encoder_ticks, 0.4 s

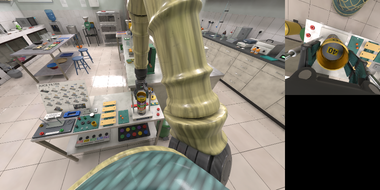R joints 149 6 -22 128 17 -22 -8, 539 -409 256, -1 0 -100, 50 87 0, 79. Torso joints 710. Base. Head -41 44. Camera 113 -54 803, 55 -47 -69, -65 -76 0
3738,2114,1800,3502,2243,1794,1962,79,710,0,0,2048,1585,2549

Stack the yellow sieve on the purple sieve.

3731,2118,1803,3503,2244,1803,1961,69,710,0,0,2048,1585,2549
